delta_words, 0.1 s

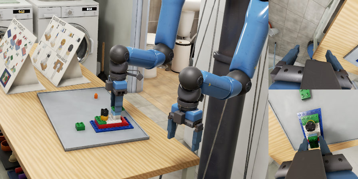R -25 715 1562, 0 100 0, -35 0 94, 40. L 209 678 1244, 0 100 0, -70 0 72, 94. Base. Camera 808, 3 38 93, 100 -7 0

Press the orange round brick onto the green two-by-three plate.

R up 12 away 1 L right 0 B500500500
